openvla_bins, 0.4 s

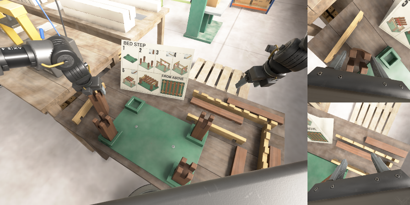R 407 -77 611, -3 29 96, 100 -7 5, 72. L -292 -49 708, -4 33 94, 99 -8 7, 72. Base. Head -10 53. Camera 699, 0 -60 -80

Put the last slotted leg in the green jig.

128 128 128 128 128 128 167 128 144 150 128 128 128 167 128 128 128 128 128
